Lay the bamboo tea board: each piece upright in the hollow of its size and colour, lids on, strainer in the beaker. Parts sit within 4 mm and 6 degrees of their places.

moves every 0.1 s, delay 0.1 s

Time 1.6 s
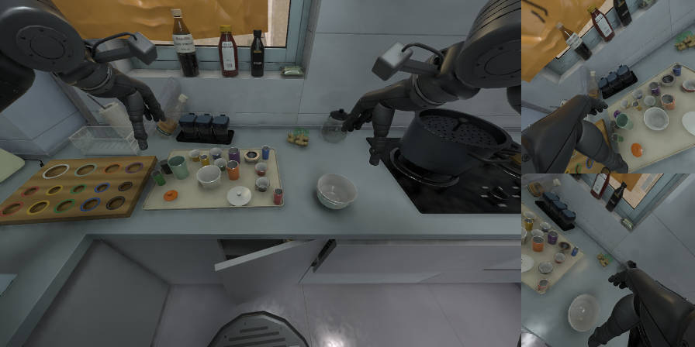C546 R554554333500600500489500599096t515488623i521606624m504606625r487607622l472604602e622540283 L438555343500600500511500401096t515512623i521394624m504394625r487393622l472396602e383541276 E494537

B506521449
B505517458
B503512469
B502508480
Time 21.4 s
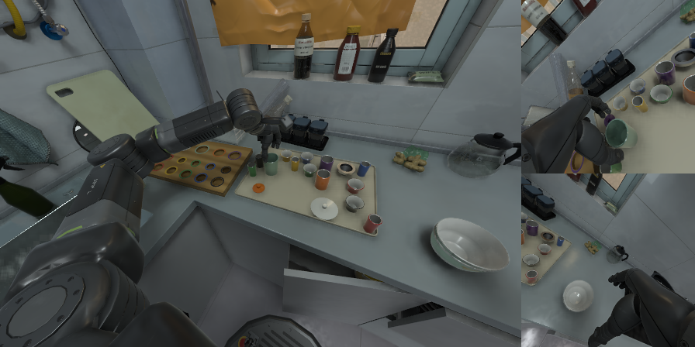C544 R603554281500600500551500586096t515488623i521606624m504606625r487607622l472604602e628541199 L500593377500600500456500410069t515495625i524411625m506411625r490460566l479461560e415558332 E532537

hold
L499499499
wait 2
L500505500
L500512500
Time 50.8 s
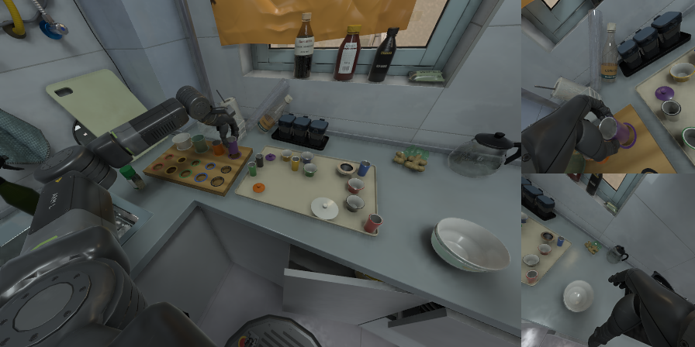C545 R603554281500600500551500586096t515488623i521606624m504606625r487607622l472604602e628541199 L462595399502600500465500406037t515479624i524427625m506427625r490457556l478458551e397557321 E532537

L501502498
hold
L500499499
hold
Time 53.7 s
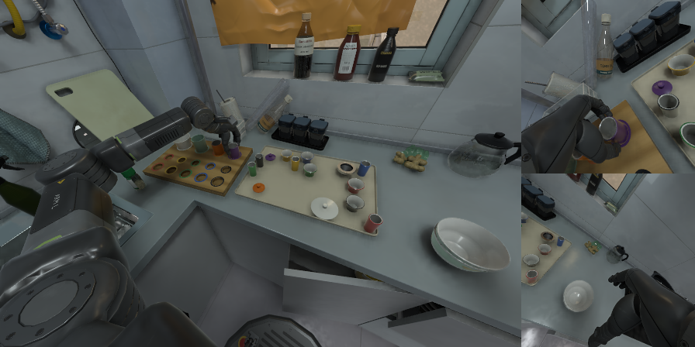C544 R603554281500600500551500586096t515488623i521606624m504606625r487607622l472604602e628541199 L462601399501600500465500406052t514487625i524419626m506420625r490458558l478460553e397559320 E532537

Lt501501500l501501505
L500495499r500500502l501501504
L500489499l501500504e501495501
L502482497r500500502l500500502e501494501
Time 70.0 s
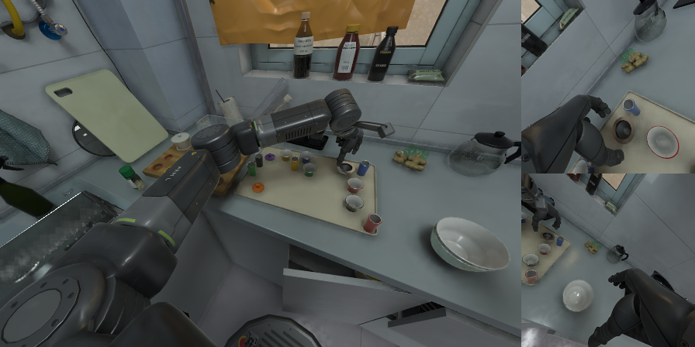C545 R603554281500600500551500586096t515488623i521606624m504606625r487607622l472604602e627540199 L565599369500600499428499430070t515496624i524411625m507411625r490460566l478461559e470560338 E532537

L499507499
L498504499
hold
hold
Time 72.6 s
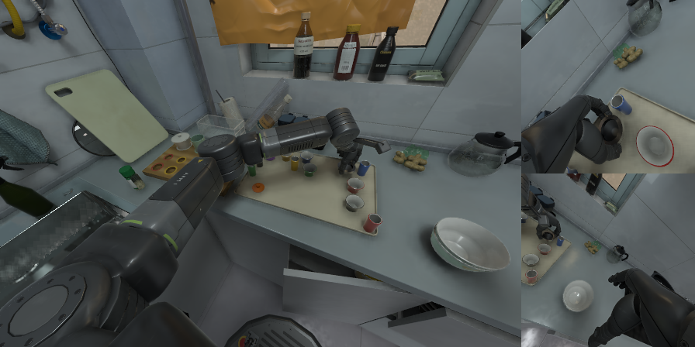C545 R603554281500600500551500586096t515488623i521606624m504606625r487607622l472604602e627541199 L566607369500600499429500430052t516486624i523420625m506419625r490460561l479461555e470564338 E532537

L499482500
L498487500i500506500r500499497l500499498
hold
L499497500
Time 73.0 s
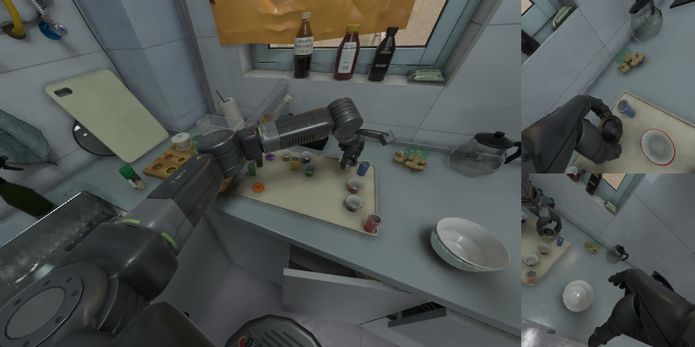C545 R603554281500600500551500586096t515488623i521606624m504606625r487607622l472604602e627540199 L566601369500600500429500430052t515486625i524420625m506419625r490460558l479460553e470562338 E532537

Lr500499499l500499499
L499498499
hold
L496496500r499499499l500499499
L493492502
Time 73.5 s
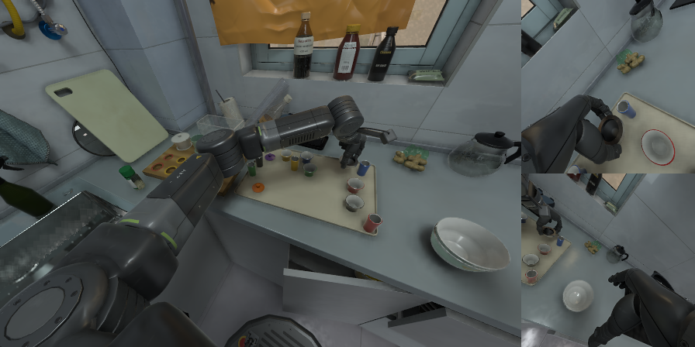C545 R603554281500600500551500586096t515488623i521606624m504606625r487607622l472604602e627540199 L566600368500600500429500430052t515486625i524420626m506419625r490459557l478459551e470562338 E532537

L483487505501498500500e487490504
L469484509500497500500
L455484513500496500500
L448486516500495500500
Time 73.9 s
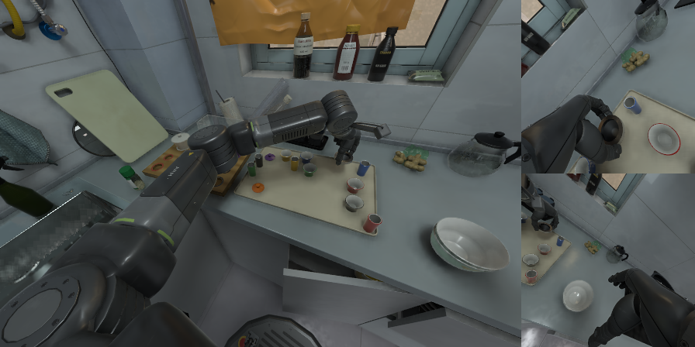C544 R603554281500600500551500586096t515488623i521606624m504606625r487607622l472604602e627541199 L557596371500600500431500428052t515486625i524420626m506419625r490458556l478458551e460559340 E532537

L445489517500494500500
L445490517499494500500
L444490517499493500500e456496498
L445491517500493500500e457495495
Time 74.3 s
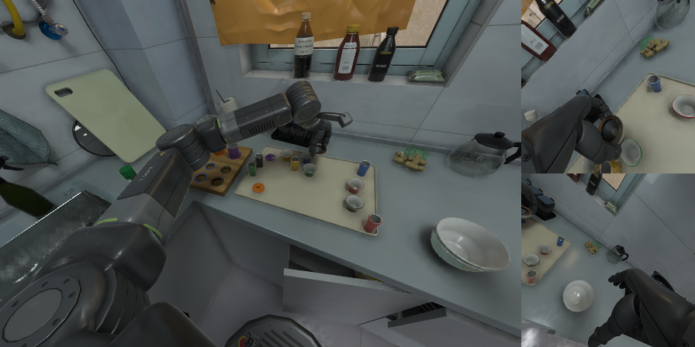C545 R603554281500600500551500586096t515488623i521606624m504606625r487607622l472604602e627541199 L535591378501600500437500422052t515486625i524420626m506419625r490458556l478458551e441558340 E532537

L445492517500493500500e459496493
L445492517500493500500e461497491
L444493517499492500500e463497490
L444493517500492500500e464497488
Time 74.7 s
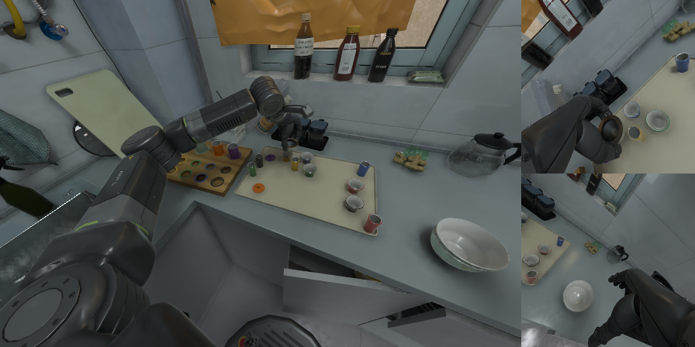C544 R603554281500600500551500586096t515488623i521606624m504606625r487607622l472604602e627541199 L512589385501600500445501416052t515486625i524420626m506419625r490458556l478458551e424557336 E532537

L444493517500492500500e466497487
L446492516500493500500e469496486
L445493517500492501500
L444493517500492501500
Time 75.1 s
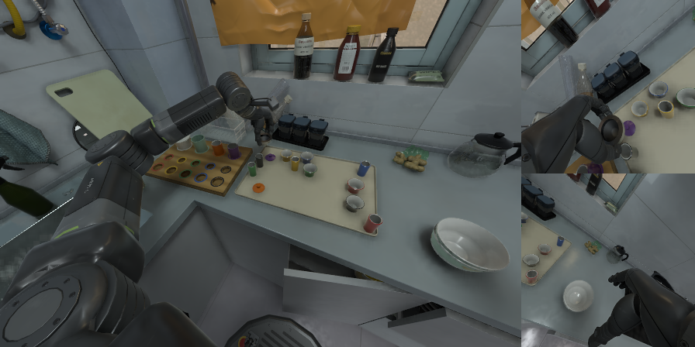C544 R603554281500600500551500586096t515488623i521606624m504606625r487607622l472604602e628541199 L490586393501600500455500411052t515486625i524420626m506419625r490458556l478458551e410556330 E532537

L444494517499492500500
L445493517500493500500
L445493517500493500500
L446493516500493500500i499507499m501505499r500499500
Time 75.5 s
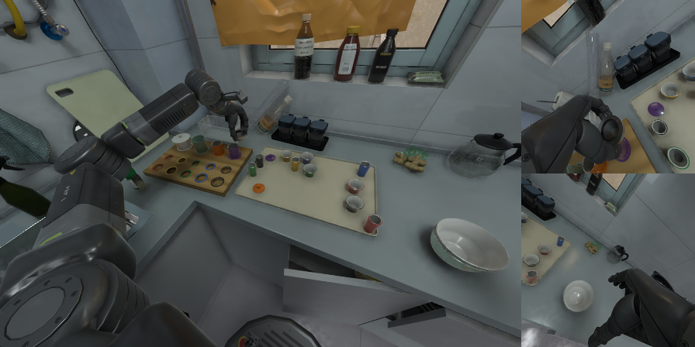C544 R603554281500600500551500586096t515488623i521606624m504606625r487607622l472604602e628541199 L467584400501600500465500406052t515486625i524420626m506419625r490458556l478458551e401555324 E532537

L444494516500493500500
L445495516500493500500
L446496516500493500500
L447498517501494500500
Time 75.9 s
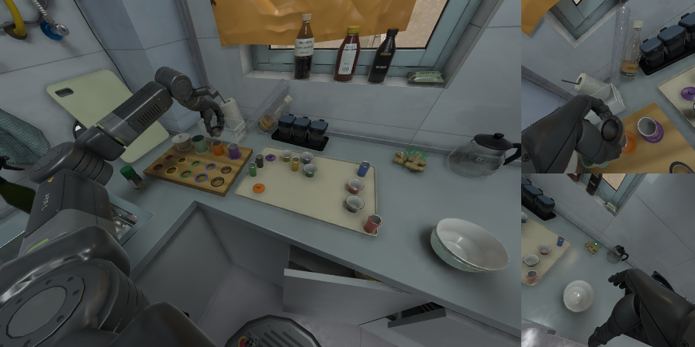C544 R603554281500600500551500586096t515488623i521606624m504606625r487607622l472604602e628541199 L444582407502600499475499403052t515487625i524420625m507419625r490457556l478458551e396554319 E532537

L453502514501495501500
L462507511500496501500
L477509506
L489510502
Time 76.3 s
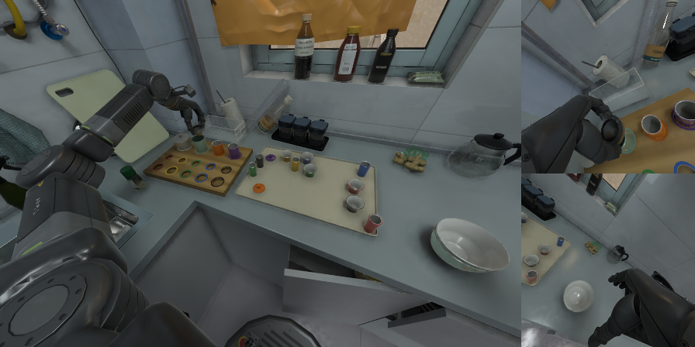C544 R603554282500600500551500586096t515488623i521606624m504606625r487607622l472604602e628541199 L425585413501600499481499402052t515487625i524420625m507419625r490457556l478458551e394555318 E532537

L498507499
L501504499
L501501499
hold
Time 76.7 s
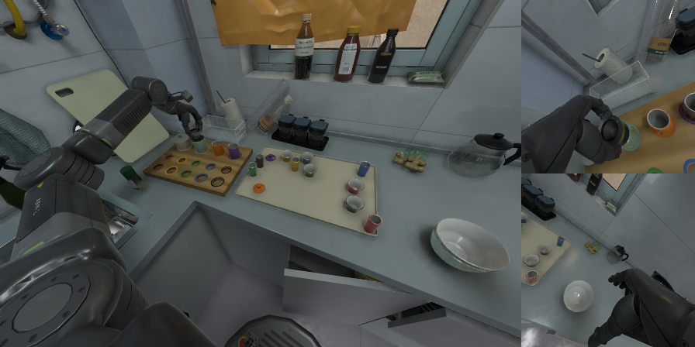C544 R603554281500600500551500586096t515488623i521606624m504606625r487607622l472604602e628541199 L424588413501600499481499402052t515487625i524420625m507419625r490457556l478458551e394555317 E532537

Lt502488498
hold
hold
hold
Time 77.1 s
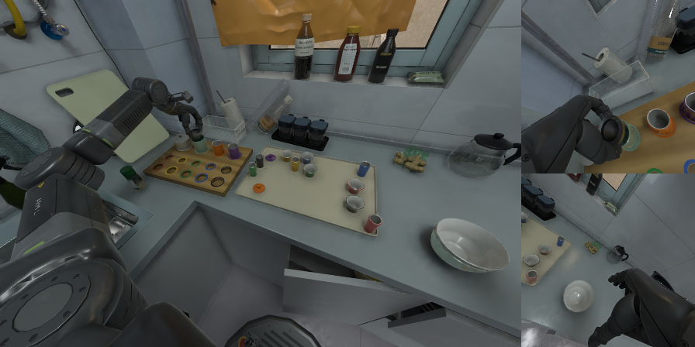C544 R603554281500600500551500586096t515488623i521606624m504606625r487607622l472604602e628541199 L424588413501600499481499402052t516487624i524420625m507419625r490457556l478458551e394555317 E532537

hold
L502497497
hold
hold
hold
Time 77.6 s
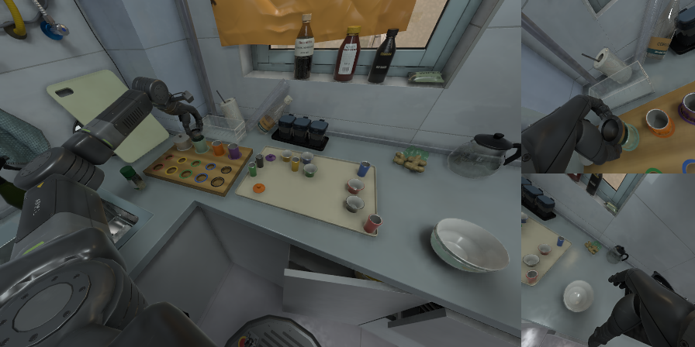C544 R603554281500600500551500586096t515488623i521606624m504606625r487607622l472604602e628541199 L424588413501600499481499402052t516487624i524420625m507419625r490457556l478458551e393555317 E532537

L500502499
L500507499
L500510499
L500510498e497498497
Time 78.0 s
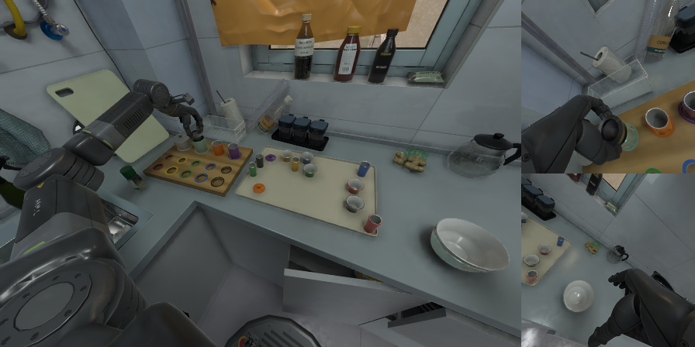C544 R603554281500600500551500586096t515488623i521606624m504606625r487607622l472604602e628541199 L424591413501600499481499402052t516487624i524420625m507419625r490457556l478458551e393556317 E532537

L500509498
L500505499t500491500i499505500m500504500
L501503499t500497500i500502500m500501500
L501501499t500501500i500499500m500499500
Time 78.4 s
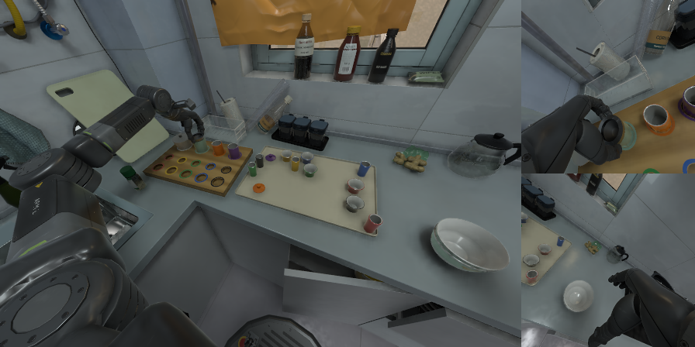C544 R603554281500600500551500586096t515488623i521606624m504606625r487607622l472604602e628541199 L424594413501600499481499402053t516487624i524420626m507419625r490457556l478458551e392555316 E532537

Li500499500m500499500
Lt500501500i500498500m500498500
Lt500502500i500498500m500497500
Lt500506500i500495500m500494500r500501501l500501501
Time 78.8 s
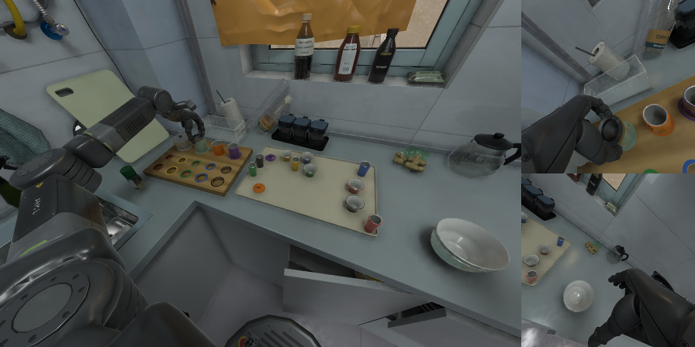C544 R603554281500600500551500586096t515488623i521606624m504606625r487607622l472604602e628541199 L424594413501600499481499402057t516489624i524417625m507417625r490457556l478458551e392555316 E532537

Lt500507500i500493500m500494500r500501502l500500503
Lr500502506l500501504
Lt499502500m499498500r500501504l501502506
L500495499r500502504
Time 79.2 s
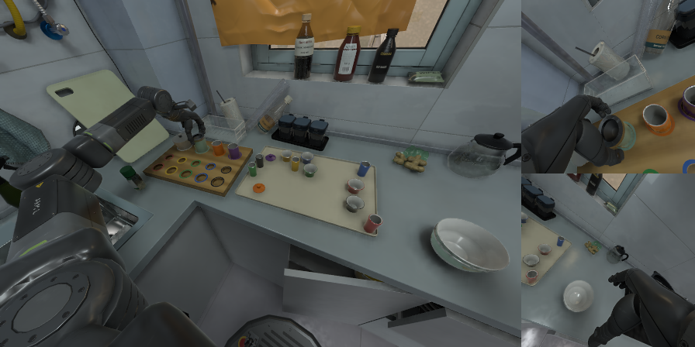C544 R603554281500600500551500586096t515488623i521606624m504606625r487607622l472604602e628541199 L424594413501600499481499402070t516496624i524411626m507411625r490459561l478460555e392555316 E532537

L500489498r500501503l500500502
L503484495r500501503l500500502
L509481491
L518483483500501500500t500494500i500505500m500506500r500499502l501501502
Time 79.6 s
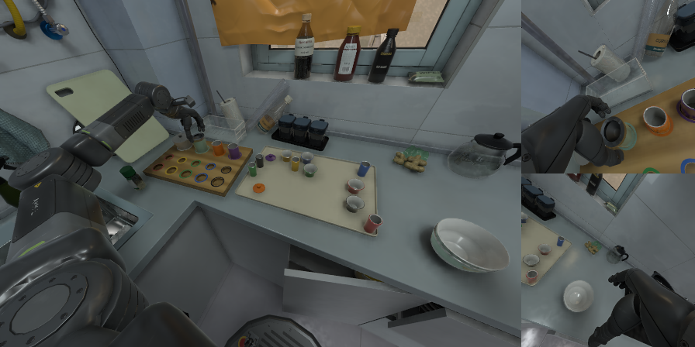C544 R603554281500600500551500586096t515488623i521606624m504606625r487607622l472604602e628541199 L426589411501600499481499402070t515496624i524411626m506411625r490461564l478460559e392555316 E532537

L529488473501503500500t500488500i500511500m500511500
L537494465500504500500t500488500i500511500m500512500
L540499462500505500500t500489500i500512500m500512500
L540502462500505500500t500490500i500512500m500512500
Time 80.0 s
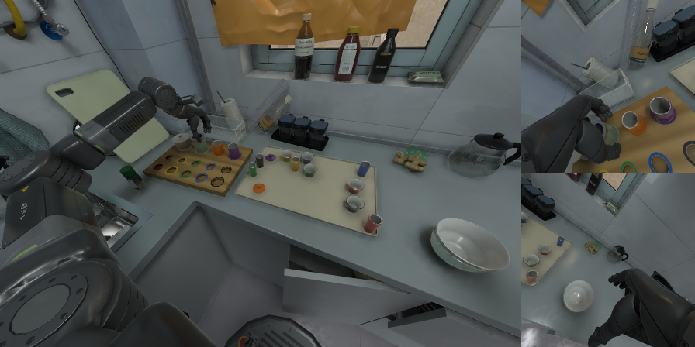C544 R603554281500600500551500586096t515488623i521606624m504606625r487607622l472604602e628541200 L440587399501600500476500403044t515483624i524424626m506424626r490460566l479461560e389554313 E532537

L541504462500505500500t500491500i500508500m500505500
L541505461500506500500t500496500i500506500m500506500
L541506462499506500500t500497500
L540506463499505500500m500502499
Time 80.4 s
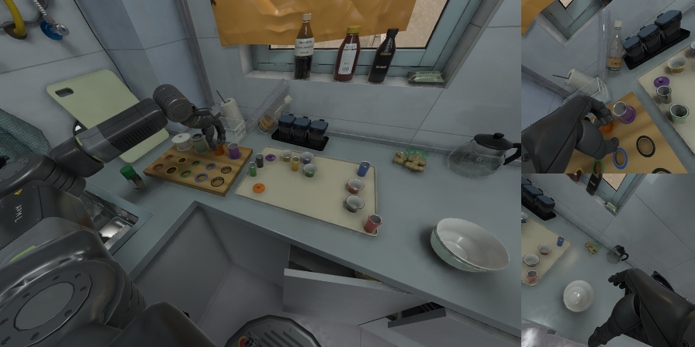C544 R603554281500600500551500586096t515488623i521606624m504606625r487607622l472604602e628541200 L456589384500600500469500405027t515475624i524433626m506433626r490460566l479461560e388554312 E532537

L542508462500505500500t500494499i499504499m500503499r500500499l500500498
L541508462500506500500t500499500i500501500m500501500r500500501l500500499
L541509462500506500500t500499500r500500501e511502512
L539511463500505500500m500499500l500500501e514503514
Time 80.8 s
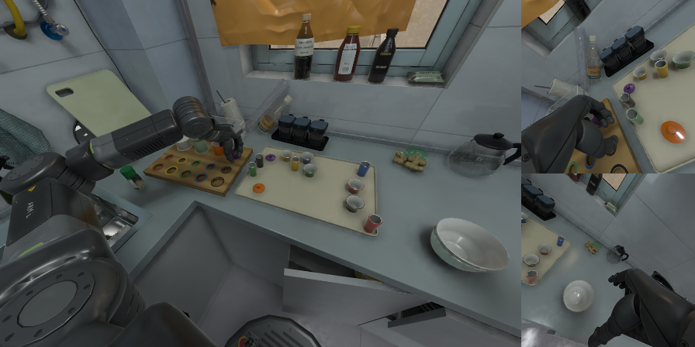C544 R603554282500600500551500586096t515488623i521606624m504606625r487607622l472604602e628541200 L473593369500600500462500408022t515472624i524435625m506435625r490460566l479461559e391556316 E532537

L539513464500504500500i500499500e517505517
L533516469499503500500
L524516477499502500500
L514515486500502500500
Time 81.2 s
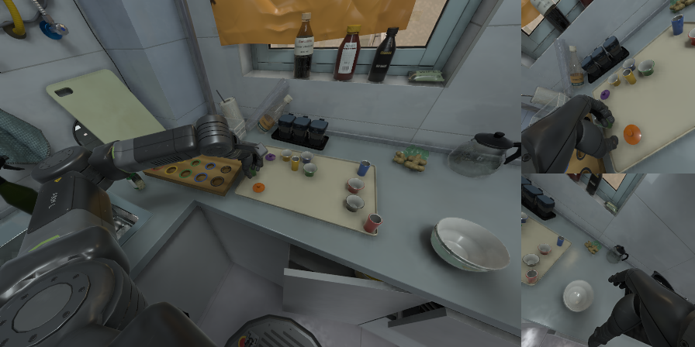C544 R603554281500600500551500586096t515488623i521606624m504606625r487607622l472604602e627541200 L487599356500600500458500409023t515472624i524434626m506434625r490460566l478461560e398558322 E532537

L506512494
L501509498
L499505499
hold
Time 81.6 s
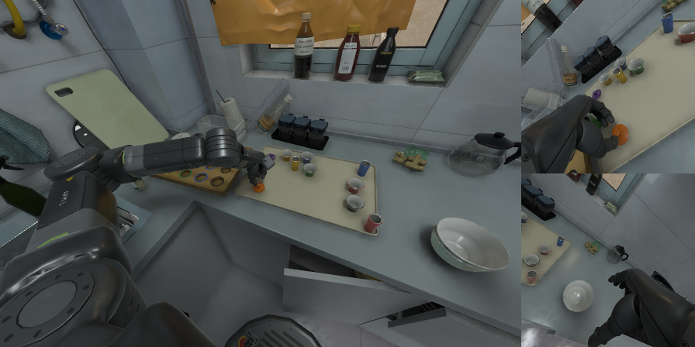C544 R603554281500600500551500586096t515488623i521606624m504606625r487607622l472604602e628541200 L489604355500600500457500410023t515472624i524434626m506434625r490460566l478461560e399559322 E532537

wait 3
L499500500
hold
L499500500
hold
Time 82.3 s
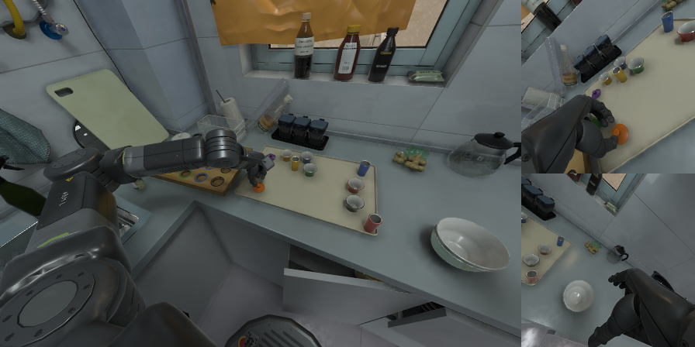C544 R603554281500600500551500586096t515488623i521606624m504606625r487607622l472604602e628541200 L488604355500600500457500410023t515472624i524434626m506434625r490460566l478461560e399559322 E532537

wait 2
L499503499
L499508499
L499512499
L500512499t500498500i500503500m500502500
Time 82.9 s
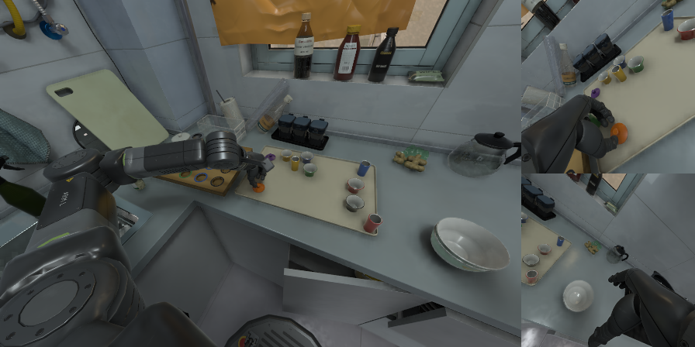C544 R603554281500600500551500586096t515488623i521606624m504606625r487607622l472604602e628541200 L488607355500600500457500410023t515472624i524434626m506434625r490460566l478461560e398560322 E532537

L500509499t500497500i500502500m500501500r500500499
L500506499t501492498i499504499m500503499r500500497l501500498
Lt500499500i500501500m501500500r500500499l501500500
Lt500497499i500503499m500502499l501500500
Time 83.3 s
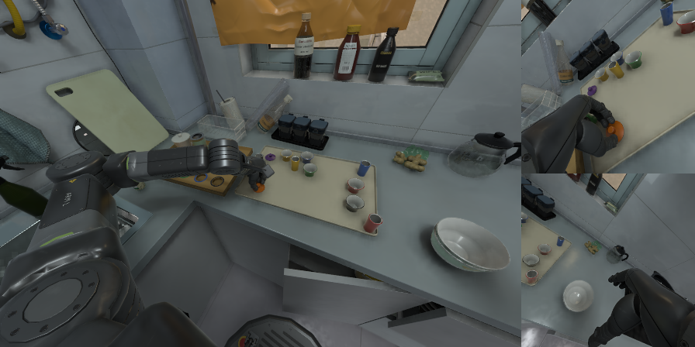C544 R603554281500600500551500586096t515488623i521606624m504606625r487607622l472604602e628541200 L488610355500600500457500410015t516467623i523437625m506436624r490460565l479461559e398561322 E532537

Lt499503501i500499500m500500501r500500501l500500501
Lt500498501i500504500m500503501r500500501
Lt500498501i500503501m500503501
Lt500496500i500504500m500505500
Lt500499500i500505500m500506500
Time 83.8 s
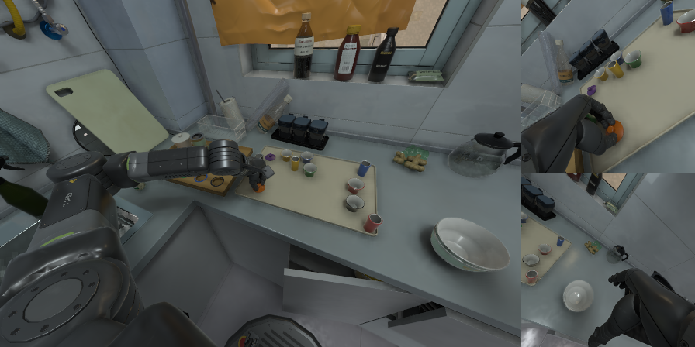C544 R603554281500600500551500586096t515488623i521606624m504606625r487607622l472604602e628541200 L488610355500600500457500410012t515467625i524441626m506439626r490460566l479461559e398561322 E532537

Li500505500m500506500
Li500502500m500506500
Li500499500m500506500
Lt500495499i500502499m500501499
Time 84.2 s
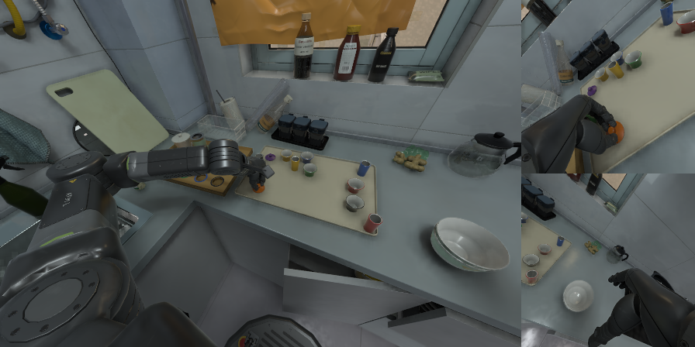C544 R603554281500600500551500586096t515488623i521606624m504606625r487607622l472604602e628541200 L488610355500600501457501410009t515468625i524444626m506445626r490460566l479461560e398561322 E532537

Lt500490497i499505498m500502498r500500499l500500499
Lt501485496i499507498m499504497r500500497l500500497
L499498499t501485495l501500497
L499495500t501486496m500505498r500500497
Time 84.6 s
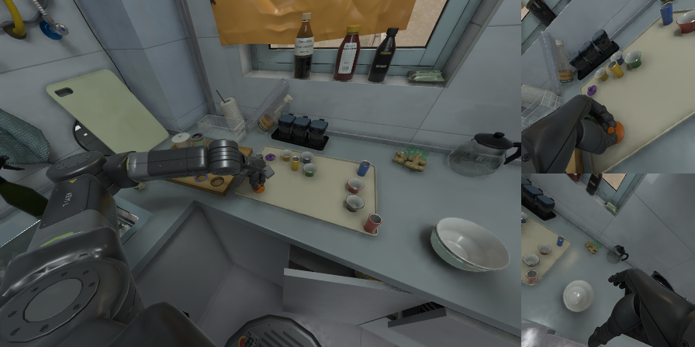C544 R603554281500600500551500586096t515488623i521606624m504606625r487607622l472604602e628541200 L488610355500600500456500410006t515466625i524445626m506445625r490460564l479461557e398561322 E532537

L500489500i498507498r500500497l501499498
L500483500t501488496l501499498
L500481499m499506497r500500497l500500498
L500484499i498507497l500500498
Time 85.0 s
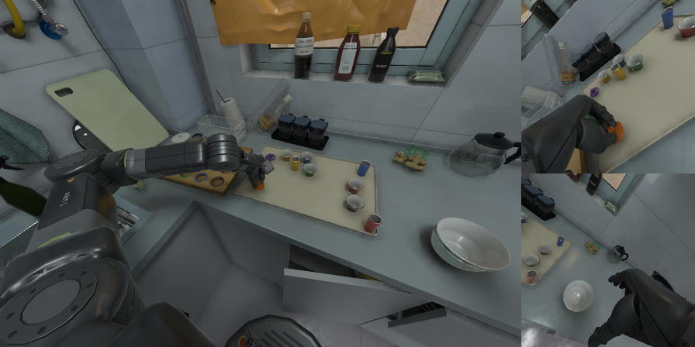C544 R603554281500600500551500586096t515488623i521606624m504606625r487607622l472604602e628541200 L488605355500600500457500410006t515466624i524445626m506445625r490460560l479460555e398560322 E532537

L500490499r500499497l500500498
hold
Lm500505498r500499498l500499498
hold
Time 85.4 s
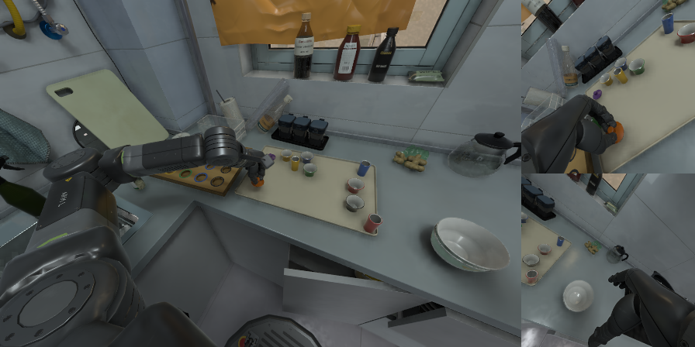C544 R603554281500600500551500586096t515488623i521606624m504606625r487607622l472604602e628541200 L488602355500600500456500410006t515466624i524445626m506445625r490459558l479460552e399559322 E532537

hold
L498493500r499499499l500499499
L496487503500499500500
L490479511500498500500
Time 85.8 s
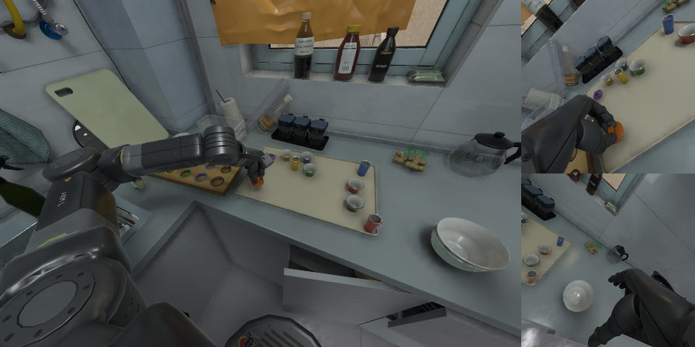C544 R603554281500600500551500586096t515488623i521606624m504606625r487607622l472604602e628541200 L488600356500600500457500410006t515466624i524445626m506445625r490458556l478458551e398559322 E532537

L482475520500497499500
L474475529500496499500
L469479535500495500500
L466483538500494500500
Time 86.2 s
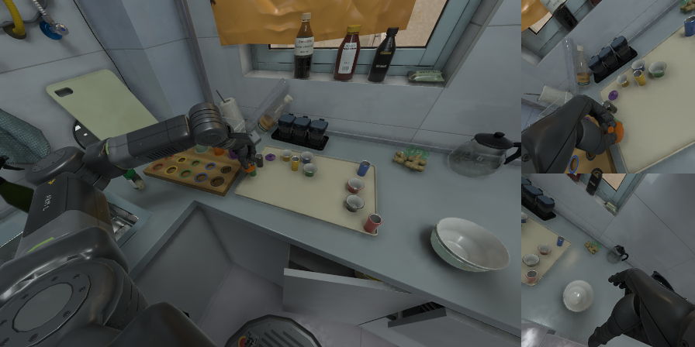C544 R603554281500600500551500586096t515488623i521606624m504606625r487607622l472604602e628541200 L478591367500600500462500408006t515466624i524445626m506445625r490458556l478458551e394556319 E532537

L465486540500494499500
L465488540501493499500
L465490541501493500500e497496497
L465491540501493500500e499495499
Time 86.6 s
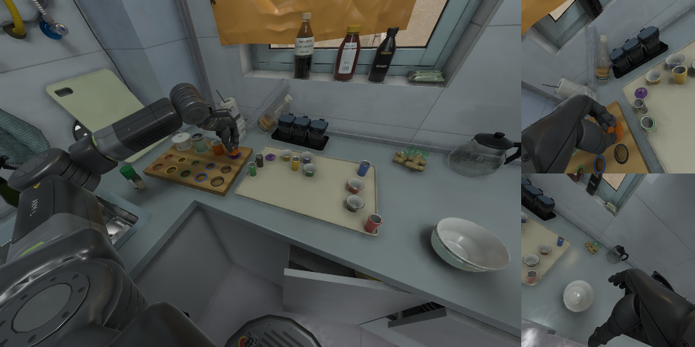C544 R603554281500600500551500586096t515488623i521606624m504606625r487607622l472604602e628541199 L464587384501600500471500404006t515466624i524445626m506445625r490458556l478458551e392555316 E532537

L465492540501493499500
L466496539501494499500
L469499537501495500500
L476505528501496500500
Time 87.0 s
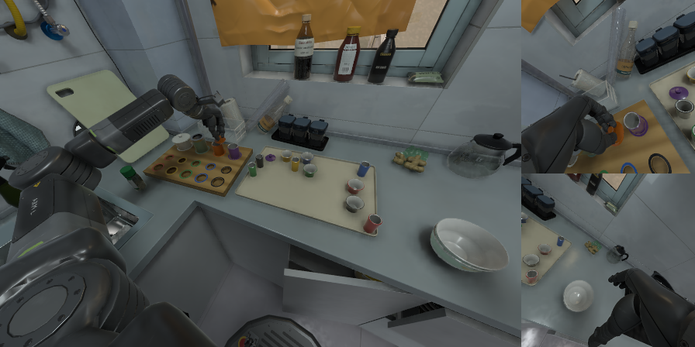C544 R603554282500600500551500586096t515488623i521606624m504606625r487607622l472604602e628541199 L450585400502600501479501402006t515466624i524445626m506445625r490458556l478458551e393554318 E532537

L484509518501497500500
L492510508
L498508501
L500506499
